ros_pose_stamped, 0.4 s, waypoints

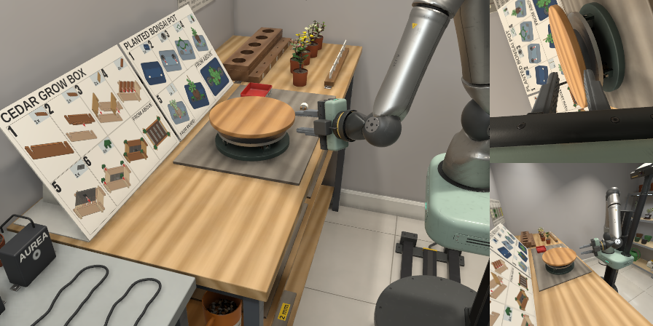R 461 148 118, 84 -46 -29, -18 26 -95, 30. Base. Camera 257 1136 636, 28 -80 -53, -95 -33 -2
pose: {position: {x: 0.4614, y: 0.1484, z: 0.1178}, orientation: {x: -0.359, y: 0.717, z: -0.492, w: 0.339}}
gripper: {position: 0.0302}
base: {forward: 0.0000, left: 0.0000, turn_left: 0.000}

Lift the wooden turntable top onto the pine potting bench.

pose: {position: {x: 0.4875, y: 0.1431, z: 0.0901}, orientation: {x: -0.409, y: 0.583, z: -0.576, w: 0.401}}
base: {forward: 0.0000, left: 0.0002, turn_left: 0.000}
